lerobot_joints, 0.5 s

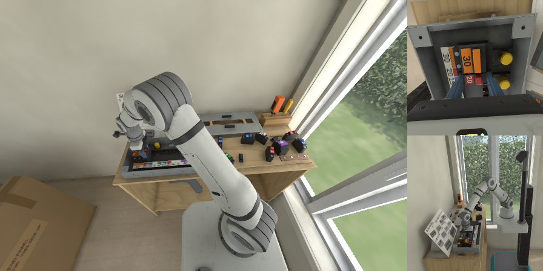R joints -48 38 95 0 47 138, 443 423 78, 0 0 -100, 100 0 0, 45. Torso joints 546. Base. Head -5 49. Camera -1 141 694, 65 -5 -75, -9 -100 0
{"j1.pos": -47.8, "j2.pos": 38.5, "j3.pos": 94.7, "j4.pos": 0.0, "j5.pos": 47.2, "j6.pos": 137.8, "grip.pos": 41, "t1.pos": 545.8, "forward.pos": 0.0, "left.pos": 0.0, "turn_left.pos": 0.0, "pan.pos": -4.9, "tilt.pos": 49.0}

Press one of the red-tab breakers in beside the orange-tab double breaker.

{"j1.pos": -47.9, "j2.pos": 38.0, "j3.pos": 94.9, "j4.pos": -0.1, "j5.pos": 47.3, "j6.pos": 137.9, "grip.pos": 50, "t1.pos": 545.3, "forward.pos": 0.1, "left.pos": 0.0, "turn_left.pos": 0.0, "pan.pos": -4.9, "tilt.pos": 49.0}
